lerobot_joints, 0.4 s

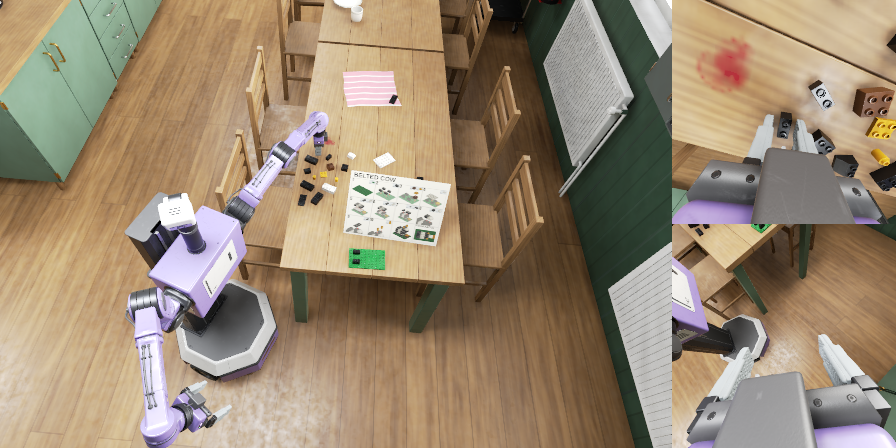R joints 170 6 -48 84 87 -134 -69, 402 -420 1082, 17 62 -77, 96 -27 0, 94. L joints 151 62 -77 44 43 -85 -36, 138 843 773, 0 0 -100, 49 -87 0, 30. Torso joints 552. Base. Camera 786 -542 2431, -19 51 -84, 91 41 4
{"right_j1.pos": 169.7, "right_j2.pos": 6.3, "right_j3.pos": -47.6, "right_j4.pos": 83.8, "right_j5.pos": 87.5, "right_j6.pos": -134.2, "right_j7.pos": -69.4, "right_grip.pos": 100, "left_j1.pos": 150.7, "left_j2.pos": 62.4, "left_j3.pos": -77.2, "left_j4.pos": 44.2, "left_j5.pos": 43.2, "left_j6.pos": -85.3, "left_j7.pos": -35.7, "left_grip.pos": 32, "t1.pos": 551.8, "forward.pos": 0.0, "left.pos": 0.0, "turn_left.pos": 0.0}

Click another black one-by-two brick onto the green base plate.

{"right_j1.pos": 169.7, "right_j2.pos": 6.3, "right_j3.pos": -47.6, "right_j4.pos": 83.8, "right_j5.pos": 87.5, "right_j6.pos": -134.2, "right_j7.pos": -69.4, "right_grip.pos": 100, "left_j1.pos": 150.4, "left_j2.pos": 62.8, "left_j3.pos": -76.7, "left_j4.pos": 44.2, "left_j5.pos": 42.9, "left_j6.pos": -84.7, "left_j7.pos": -35.9, "left_grip.pos": 32, "t1.pos": 551.8, "forward.pos": 0.0, "left.pos": 0.0, "turn_left.pos": 0.0}
